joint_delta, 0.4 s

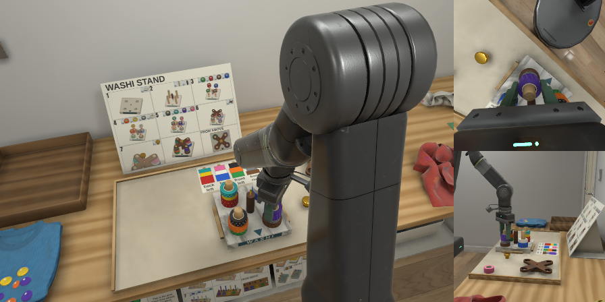R joints -4 30 105 0 45 -41, 457 -39 90, 0 0 -100, -71 71 0, 45. Torso joints 429. Base. Camera 19 176 741, 72 -16 -68, -25 -97 -3

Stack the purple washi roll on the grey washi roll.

R501501501500498499510 B500500500
